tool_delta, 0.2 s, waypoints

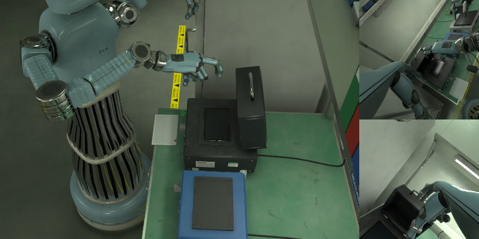R 54 956 1037, 27 96 3, 96 -27 10, 97, tips 16 32 128, 26 145 128, 7 146 127, -10 63 72, -21 61 63. L -37 783 1226, -37 91 20, -79 -42 44, 108, tips 16 -23 126, 25 -155 127, 6 -155 127, -11 -156 122, -28 -156 103. Camera 2115, -2 75 66, 100 2 0

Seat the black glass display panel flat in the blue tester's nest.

R503474543502501500501t500499499i500500500m500500500r500500500l501500500 L500499500500500500500m500500500r500500500
